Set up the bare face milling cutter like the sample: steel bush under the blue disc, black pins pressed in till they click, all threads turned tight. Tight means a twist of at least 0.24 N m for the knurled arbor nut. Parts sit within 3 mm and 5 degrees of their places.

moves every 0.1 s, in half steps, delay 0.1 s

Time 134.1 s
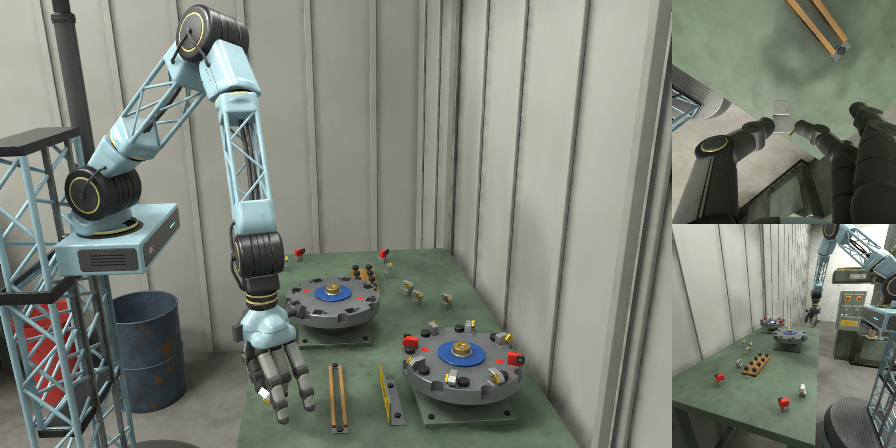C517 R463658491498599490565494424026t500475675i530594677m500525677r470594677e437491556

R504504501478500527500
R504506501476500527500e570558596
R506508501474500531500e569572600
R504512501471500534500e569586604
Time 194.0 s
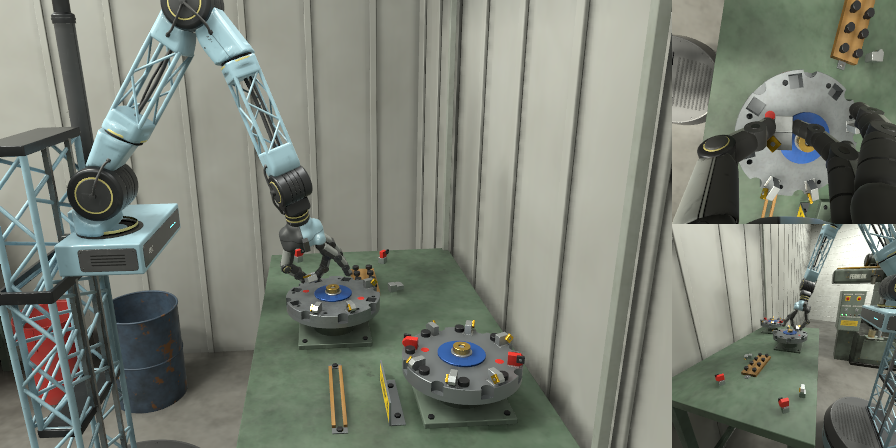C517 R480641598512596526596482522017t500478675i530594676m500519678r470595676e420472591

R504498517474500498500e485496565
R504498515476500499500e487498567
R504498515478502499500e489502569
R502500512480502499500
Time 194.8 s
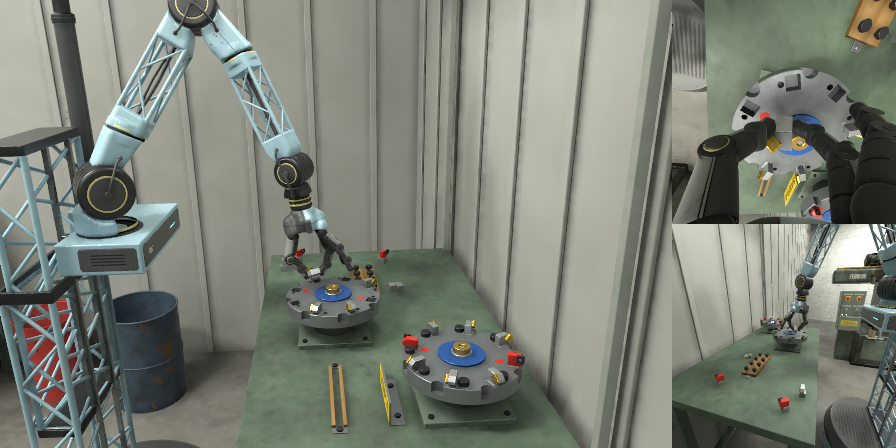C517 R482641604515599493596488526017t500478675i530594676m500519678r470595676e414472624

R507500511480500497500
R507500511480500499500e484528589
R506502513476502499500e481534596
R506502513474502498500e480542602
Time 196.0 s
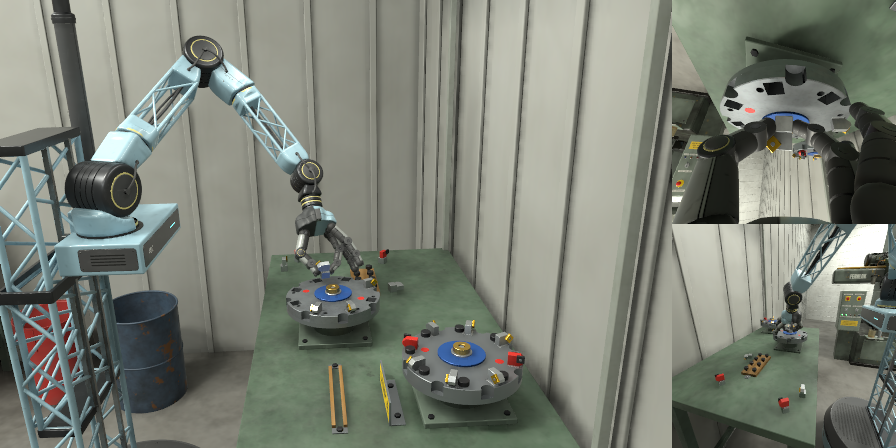C517 R488644612517577439597499526017t500478675i530594676m500519678r470595676e400505682

R516512514466500497500
R513512512472500498500
R509510507478500497500
R505508505486500498500
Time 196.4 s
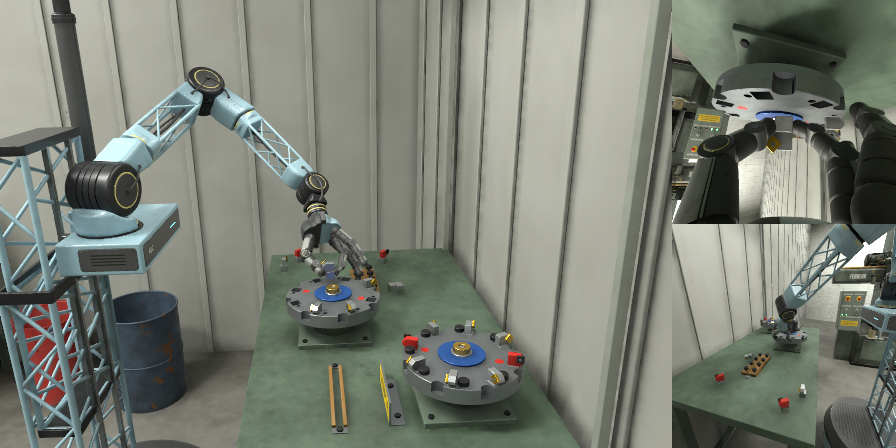C517 R491646614517561423597504525017t500478675i530594676m500519678r470595676e395527698

R504504503492500499500
R502502500
hold
hold
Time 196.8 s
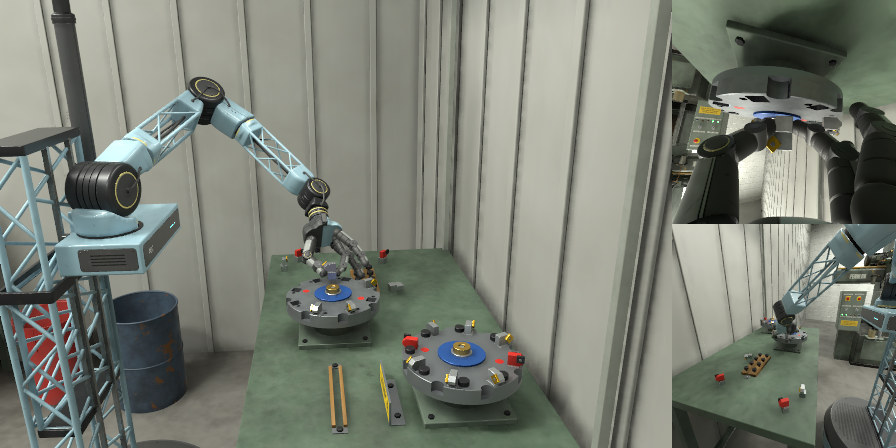C517 R492647615518557420597504525017t500478675i530594676m500519678r470595676e394535702

hold
R500500500
R498504500501500496500
R498510500501500494500
R498510500501500496500
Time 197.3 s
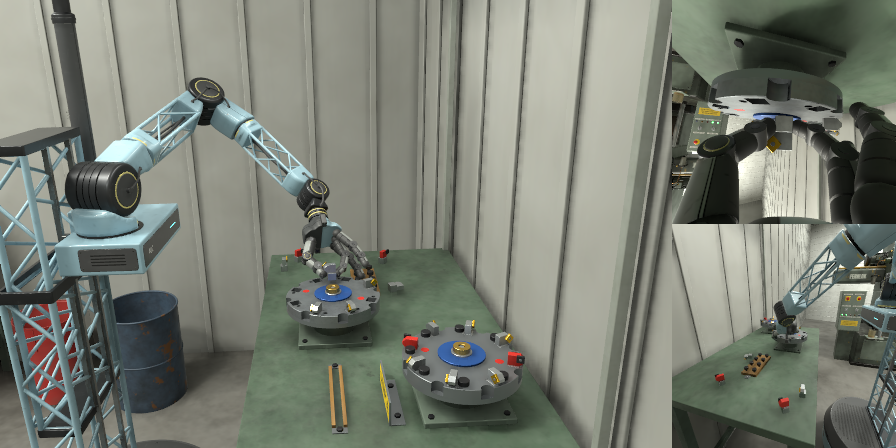C517 R492648615519557420597502525017t500478675i530594676m500519678r470595676e393536703

R500510500500500498500
R500510500
R500510500
R500508500
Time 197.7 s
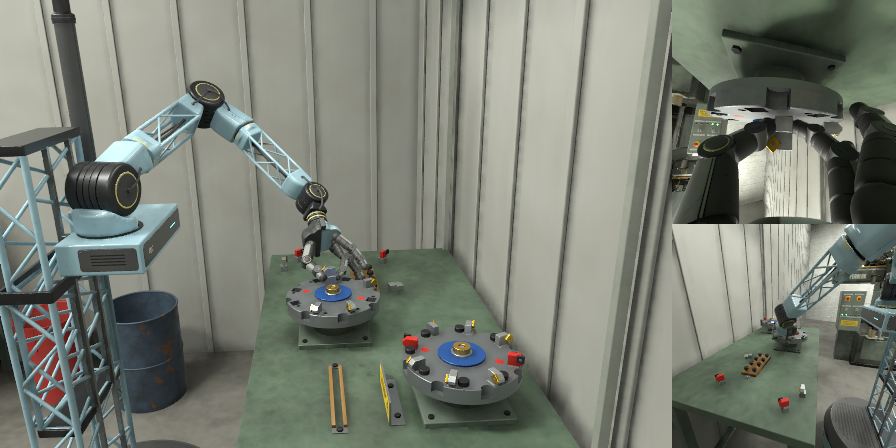C517 R492651615520557420597501524017t500478675i530594676m500519678r470595676e393538703

hold
R500498500
hold
R500500498
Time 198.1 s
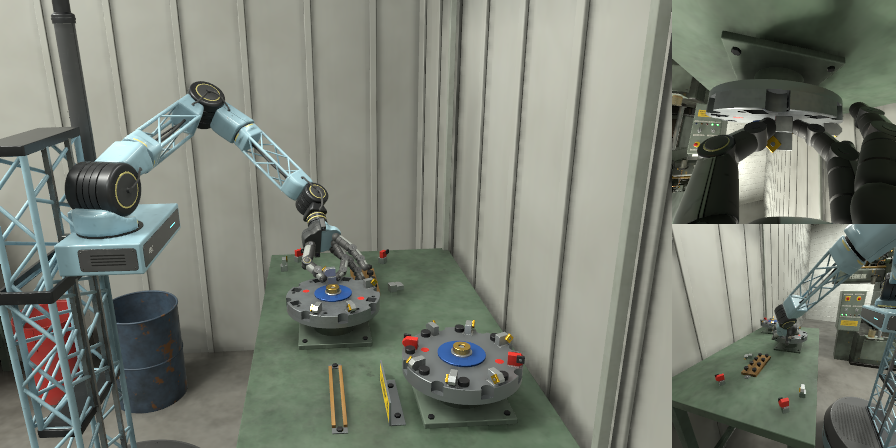C517 R492651615520557420597501525017t500478675i530594676m500519678r470595676e393538704

hold
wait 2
Rt500515494m500475489
Rt500503499m500495499
Rt500499500m500501500
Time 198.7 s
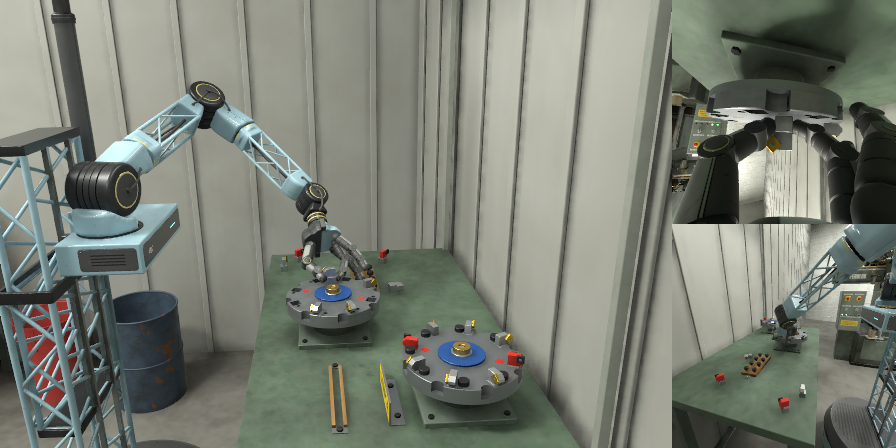C517 R492651615520557420597501525018t500478675i530594676m500519678r470595676e393538704

hold
Rt500499500
Rm500500499
Rt500496500i500504498m500504500r500504498
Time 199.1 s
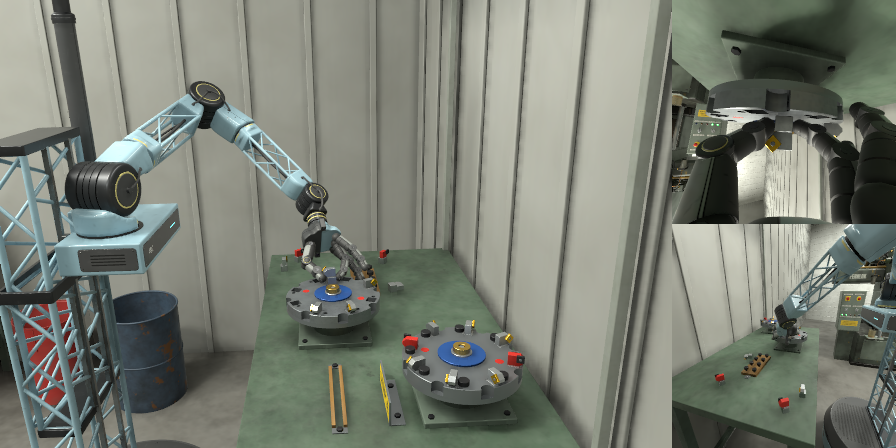C517 R492651615520557420597501525022t500476675i530594676m500521678r470595676e393538704

Rt500492500i500516492m500508500r500515492
Rt500492500i500518490m500508500r500520489
Rt500495501i500521487m500504500r500519488
Rt500499501i500516489r500514490
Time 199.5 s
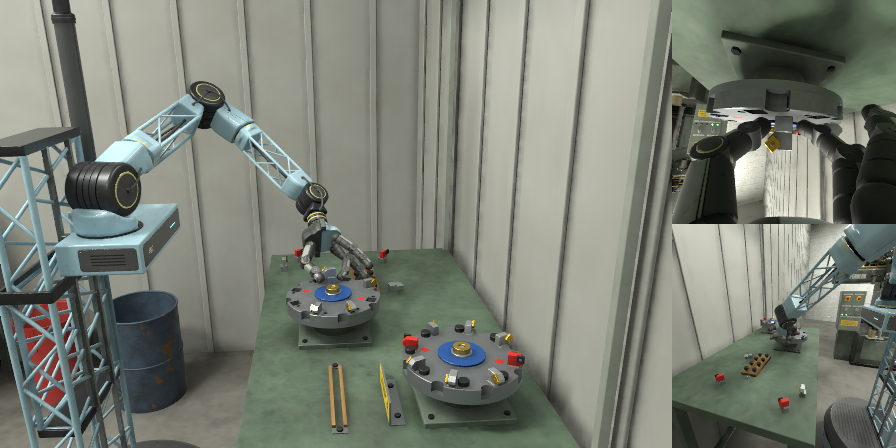C517 R492651615520557420597501525036t500469675i530609668m500528678r470611668e393538704

Ri500512492r500510492
Ri500506495r500507494
hold
Ri500501499
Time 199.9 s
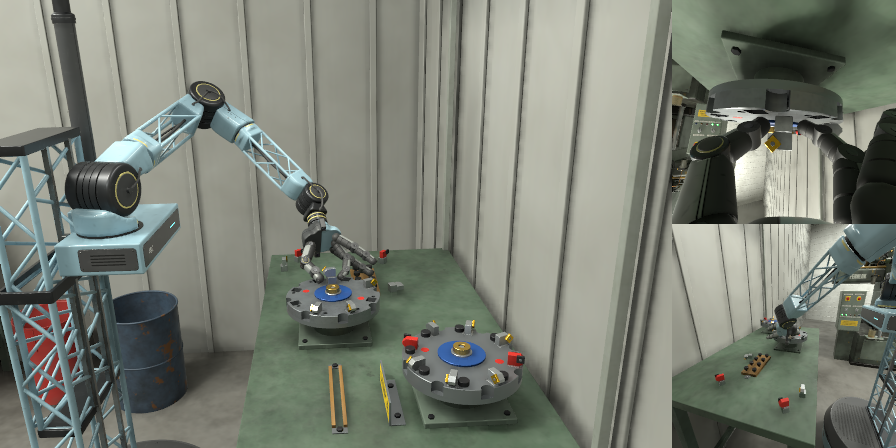C517 R492651615520557420597501525036t500469676i530622659m500529678r470623658e393538704

R500498502t500497500m500503500r500501499
R497496506i500503497
R496490514i500504496m500503500
R493484521
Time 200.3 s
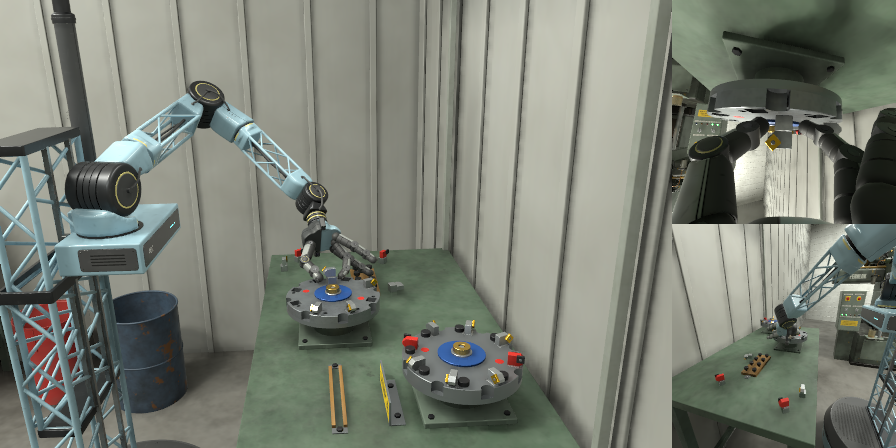C517 R492650616520557420597501525041t500467676i530621660m500531678r470624657e393538704

R493480525502500500500
R492476527504500501500
R492470527510500501500
R493462521522498505500e490424470
